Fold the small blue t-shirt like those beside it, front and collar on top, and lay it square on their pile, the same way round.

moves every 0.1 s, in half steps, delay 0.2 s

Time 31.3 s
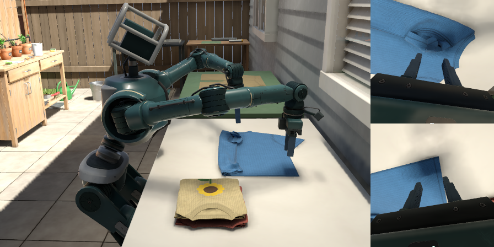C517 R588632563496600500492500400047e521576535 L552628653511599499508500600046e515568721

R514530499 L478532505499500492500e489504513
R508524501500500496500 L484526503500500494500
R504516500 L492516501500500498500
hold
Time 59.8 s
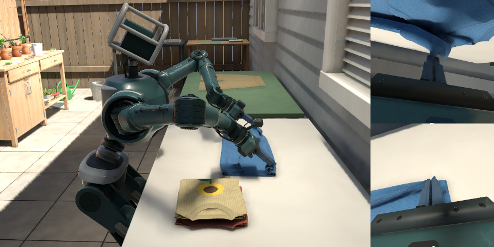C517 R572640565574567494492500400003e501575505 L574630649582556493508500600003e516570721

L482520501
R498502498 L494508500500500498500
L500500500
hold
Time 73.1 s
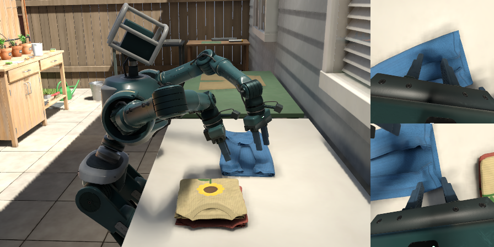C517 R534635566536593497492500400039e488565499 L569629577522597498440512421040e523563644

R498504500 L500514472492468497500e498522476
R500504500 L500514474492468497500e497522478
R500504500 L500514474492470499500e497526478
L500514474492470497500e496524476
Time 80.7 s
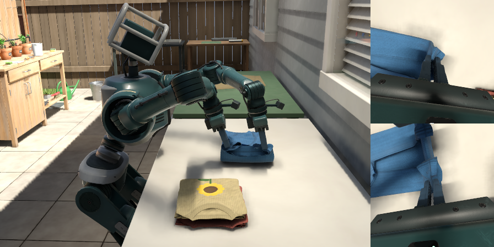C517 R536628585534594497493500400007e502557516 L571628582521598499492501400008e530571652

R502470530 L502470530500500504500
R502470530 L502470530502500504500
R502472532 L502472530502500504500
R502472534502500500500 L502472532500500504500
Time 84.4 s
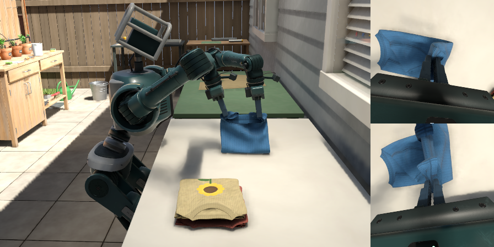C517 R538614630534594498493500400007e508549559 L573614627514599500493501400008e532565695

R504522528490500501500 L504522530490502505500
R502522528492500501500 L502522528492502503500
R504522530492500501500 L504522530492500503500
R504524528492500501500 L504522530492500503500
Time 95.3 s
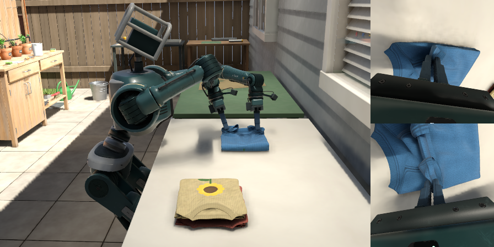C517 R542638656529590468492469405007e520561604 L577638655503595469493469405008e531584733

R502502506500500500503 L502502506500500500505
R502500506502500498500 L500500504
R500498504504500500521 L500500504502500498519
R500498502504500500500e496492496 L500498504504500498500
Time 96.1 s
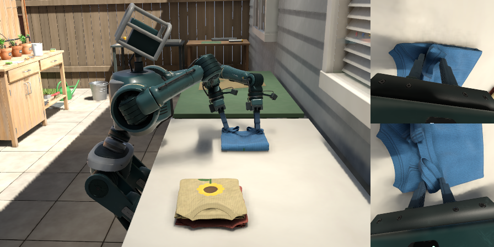C517 R542638659528592472493473404041e519560604 L577638657503596472492472404044e531583732

R500496502508500501516 L500498502508500501513
R500496502506500500500 L500498502506500500500
R500500502506500500500 L500498502506500498500
R500500502506500498500 L500498502506500498500
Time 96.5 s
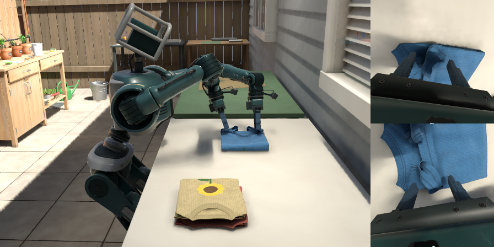C517 R543637659529593477492478403070e520560602 L578637658503597477492477403070e531582731

R500498500506500498500 L500498500506500500500
hold
hold
hold
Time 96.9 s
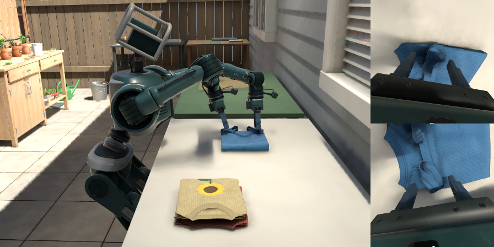C517 R543637660530594481492483402070e520559599 L578637658504598482492482402070e532580729

hold
hold
R502504496506500500500 L498506496508500499500
R503506492512500499500 L495510492514500499500
R501506492514500499500 L495510490516500499500
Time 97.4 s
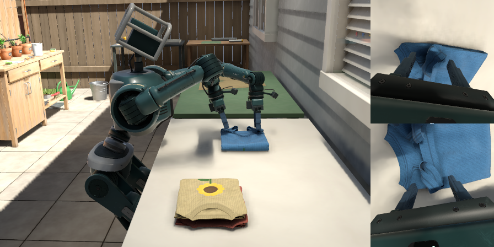C517 R543637660529594483492485401070e520560598 L578637658504599484492485402070e532580728

R500506496514500499500 L498510496514500499500
R502508500512500501500 L498508500512500499500
R502508502510500501500 L498506504510500499500
R501506510508500501500 L499506510508500499500
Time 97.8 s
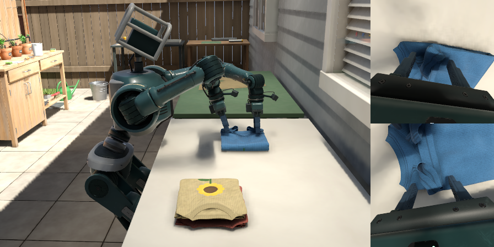C517 R543639658530595493492495400070e521560592 L577640656505600495492495400070e534579722

R503504516506500502500 L499504514506500500500
R503504520 L499502518
R501502520502500502500 L501502520
R501500522500500504500 L503500522
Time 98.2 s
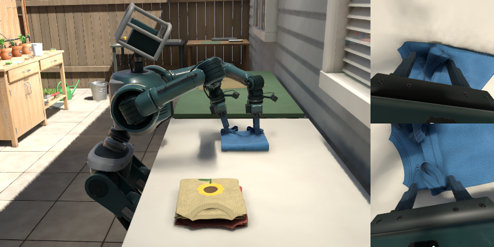C517 R544640661529596497492499400070e522562592 L577640659505600500492500400070e534578723

R502500524 L503500522
R502500526 L502500524
R502500528502500502500 L502500526e493492518
R502500526 L500500526
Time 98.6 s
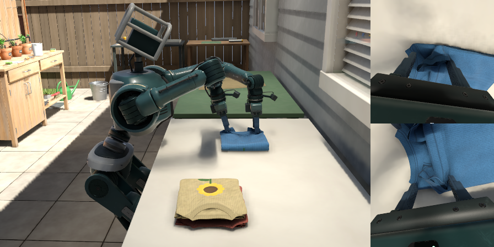C517 R544640667527596497492499400070e522564597 L577640664505600499492500400070e532579727

R502500524 L502500524
R502500524 L503500522
R502500524 L502500524
R501500522500500502500 L503500522
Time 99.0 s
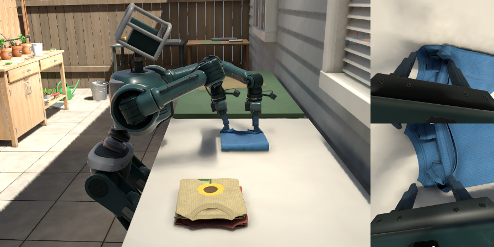C517 R544640672526596498492500400070e522565602 L577640670505600499492500400070e531578731

R501500518 L503500518
R501500516 L501500514
R501496512 L499496512
R501488510 L501488512
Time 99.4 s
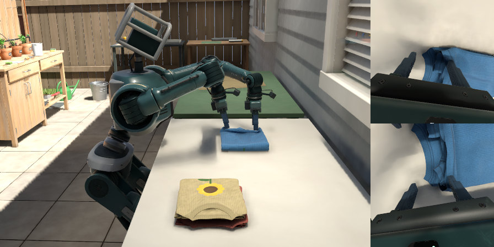C517 R545640676525597497492499400070e522566605 L578641674505600499492500400070e530578733

R499480510 L501480510
R499474508 L501472508
R502470506 L502470504
R502480502 L500480502
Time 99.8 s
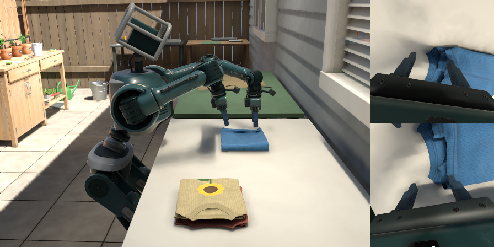C517 R545636679525597498492500400070e521565608 L578636676505600499492500400070e528576735

hold
R500500500
hold
R500500498500500500496 L500500496500500500496
R499494482 L499494482500500498500
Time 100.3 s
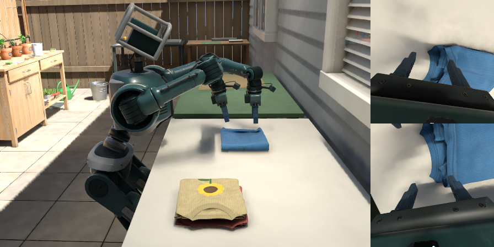C517 R545633679525597498492500400070e521565608 L578634677505600499492500400070e528575735

R496488464500500498495 L498486464500500496493
R495486454 L499484454500500496500
R495488454500500500497 L499488454
R495492456 L497490454500500498500
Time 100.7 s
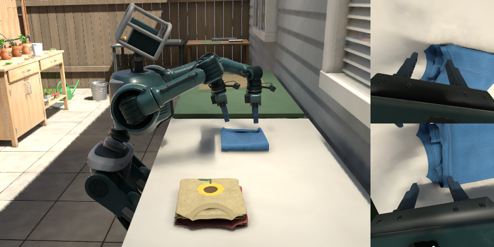C517 R544631674526596498492500400064e521562601 L578632671507600500492500400063e530574731

R495494454e497484456 L497492452498500496495
R495498450e495484454 L497496450
R496500446500500500495 L498500446500500498497
R496502440 L498502440500500498500
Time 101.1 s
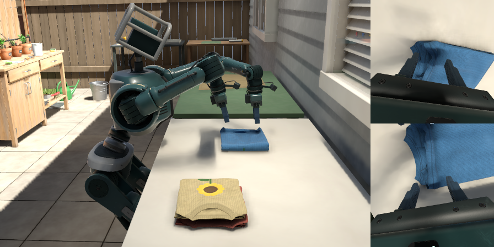C517 R543630663526596498492500400061e521559591 L577630661509600499492500400058e532573723

R494502435500500500497 L496504436
R495504431 L496504434500500498500
R495506431 L497506432500500496496
R494506437 L498506436
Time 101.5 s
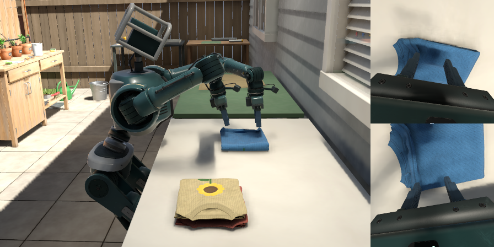C517 R542630652526596498492500400053e520558580 L577630649510599499492500400055e534573714

R494508441498500500497 L498508440
R495508450 L497508450
R497510458e486500463 L497510460498500498500
R496512468e490500473 L498512470
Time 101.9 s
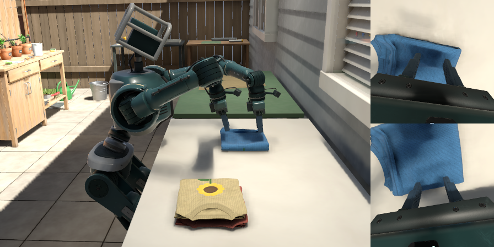C517 R541632636527596498493500400050e516559564 L576632633512599500492500400051e535575699

R497514480e495504484 L499514478
R497522486 L501520482
R497526488 L501526486
R497530490 L499530490
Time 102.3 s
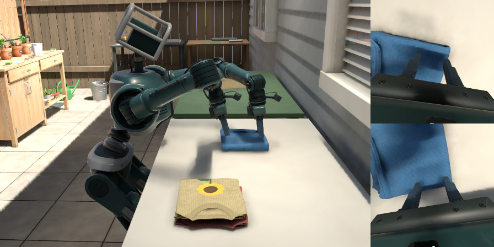C517 R540634630527596498493500400050e515559560 L576634627512599499492500400051e535576695

R496530494 L500530494
R498520498 L502520496
hold
L498500500500500500497
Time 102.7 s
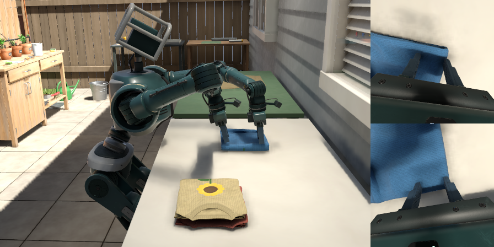C517 R539640628526596498492500400050e516562559 L576640625512599499492500400051e536579692

hold
hold
hold
hold
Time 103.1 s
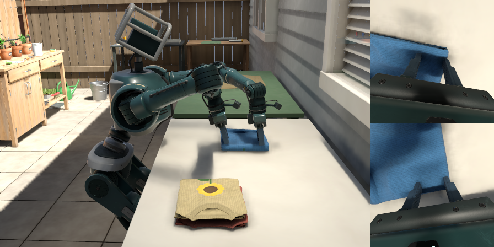C517 R539641628526596498492500400050e516562559 L576641624513599499492500400048e536580692

R500502504 L502502506
R499506508502502502500 L501506512502500500503
R499512508 L499510512
R500514506 L499512508
L500510504
R500504500 L500504500500500502503
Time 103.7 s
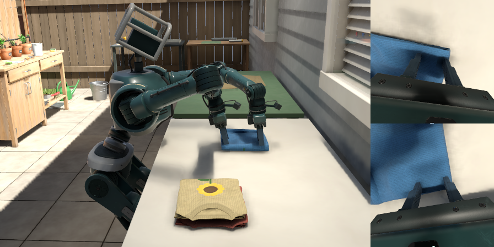C517 R539643629526597498492500400050e517563560 L576643626513599500492501400048e536580694

L500500498500500500497
hold
hold
hold
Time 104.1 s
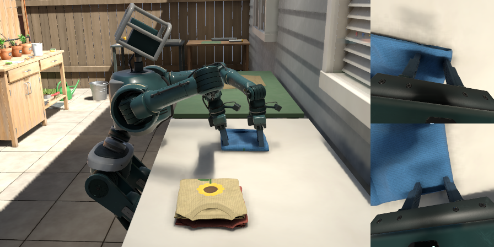C517 R539644629526597498492500400050e517564561 L576644627512599500492500400048e536581694

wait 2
L500502500500500500503
R500504500 L500504500
R502506500 L500506500500500502497
R502506500 L502508500
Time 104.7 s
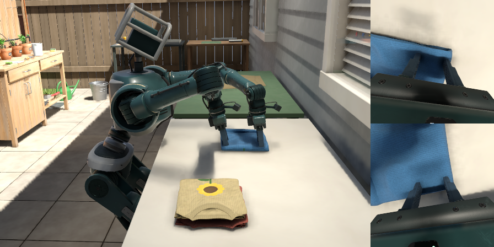C517 R539644629526597498491500400050e517564561 L576644627512599499492500400051e536581694

R502506500 L502508500
R502506500
R502506500 L500504500
R502506500 L500506500
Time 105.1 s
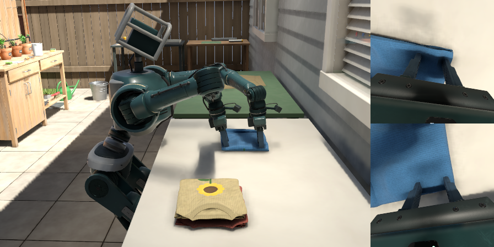C517 R539645629526597498491500400050e518565561 L576645627512599499492500400048e536582694

R500506500
R500506500 L500506500
hold
R502504500 L502508500
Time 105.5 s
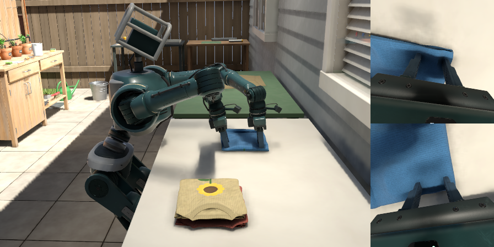C517 R540646629526597498491501400050e518565561 L576645627512599499492500400048e536582694

hold
R502506500
R502506500500500500493 L500506502500500500495
R502506502 L502508504
R502506504500500500490 L502508506500500500490
R500506504 L500508506
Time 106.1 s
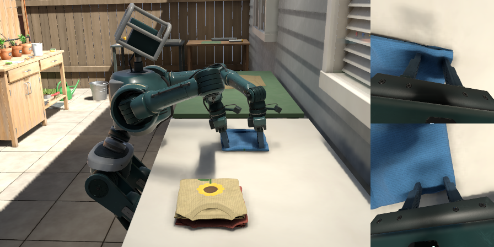C517 R540647629526597498491501400045e518565561 L576645627512599499492500400048e536582694

R500506504500500502495 L500508504500502500490
R502506504 L502508504502502500490
R502506504500498500493 L502508504500500500494
R500506506 L502508504
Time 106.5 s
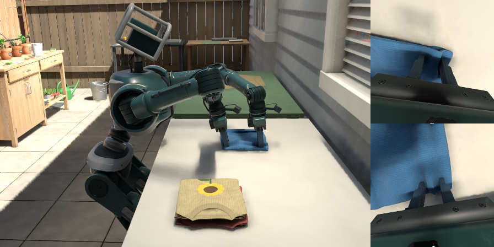C517 R540647630525597498491500400031e519566562 L576646628512599499492500400029e536582695

R500506506500500500494 L502508506500500500493
R502508504 L502508506
R502508504500500502492 L502508506500500500493
R502506506 L501508508
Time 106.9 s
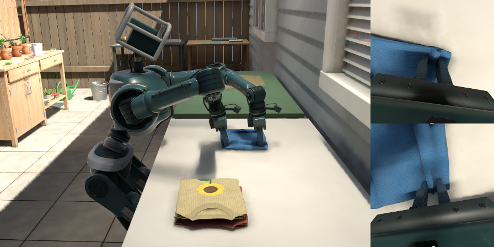C517 R540647631526597498492500400019e519566563 L576646629512599499492500400018e537582696

R500508506500500500495 L501510508502500502493
R500508506 L501510508502500502493
R500508506502500502495 L500510506500500500495
R500508506502500502495 L502508506500500500495
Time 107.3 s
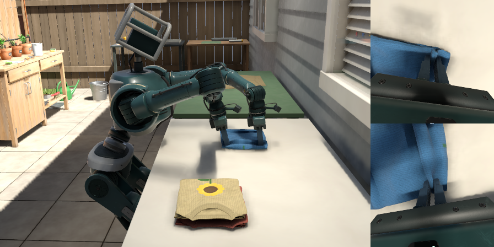C517 R540647632526596498491500400010e519565564 L576645630512599499492500400009e537582697

R500508504 L502510506
hold
hold
L502508504
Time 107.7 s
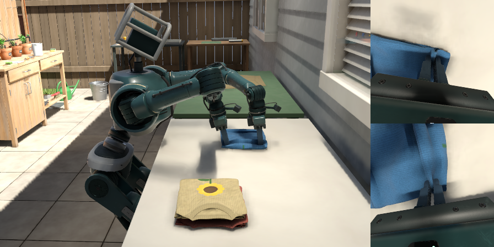C517 R540647633526597498491500400008e520566565 L576645630512599499492500400008e537582698

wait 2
R500494502500498502500 L502498504
R500482504 L502488506502498500500
R500476504500498502500 L502480506
R502472504 L502474504
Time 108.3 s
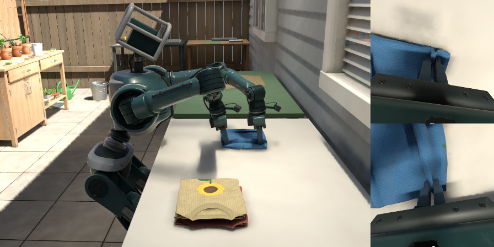C517 R540645633526597498492500400008e519565565 L576644631512599499492500400008e536581698

R502470506 L500470504
R502468506 L502470506
R500468506 L502470506
R500468506 L500468506
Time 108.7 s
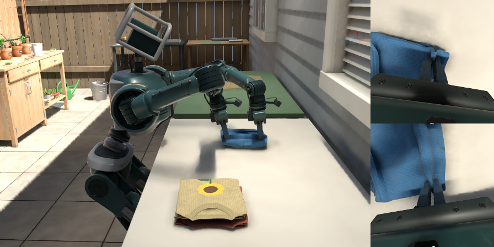C517 R541640634525597498493500400008e518563564 L576639632512599499493500400007e536578699

R499466508500500498500 L500468506
R499466508 L501466508
R501466510 L501466510500500498500
R501464510 L501466510
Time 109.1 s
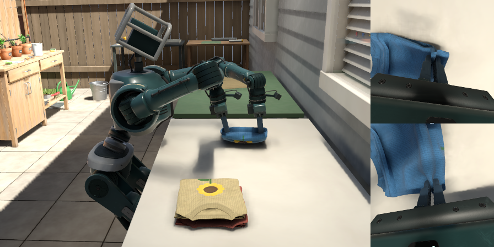C517 R540632636526597498493500400008e517559565 L577631633512599499493500400007e535574700

R499464510498500498500 L499464510
R499464510e491478509 L499464510502500498500
R500478506e494484506 L500478506
L500494502
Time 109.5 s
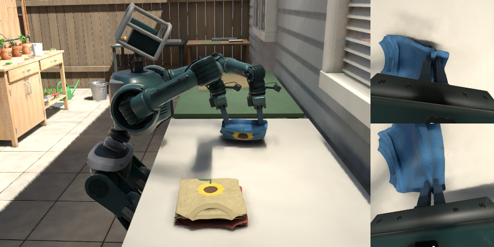C517 R541624638527596498492500400008e515555567 L577623636513599499493500400007e534570702

hold
hold
hold
hold
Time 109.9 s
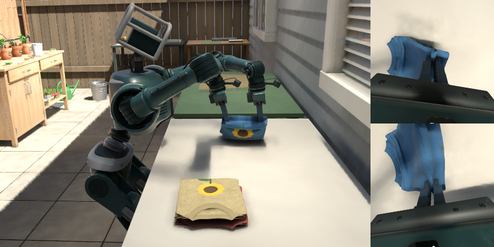C517 R541622639527596498492500400008e515554567 L577621636514599500493501400007e534569702

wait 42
R500494502 L500494500
R500484502e500484500 L500484500e500484502
R500472500e500468498 L500472500e500468502
R500462500e500460498 L500462500e500458502
R500452500e498456498 L500452500e498456502
